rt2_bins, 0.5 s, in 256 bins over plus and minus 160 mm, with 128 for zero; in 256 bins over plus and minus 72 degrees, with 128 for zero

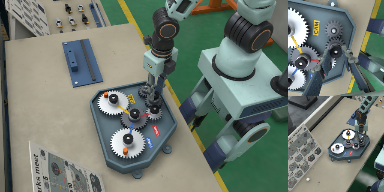R 298 -32 101, 0 -1 -100, -91 -42 0, 31. Base. Camera 605 551 828, -27 -60 -75, -94 34 7

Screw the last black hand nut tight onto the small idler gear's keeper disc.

0 128 128 128 128 128 128 221 128 128 128
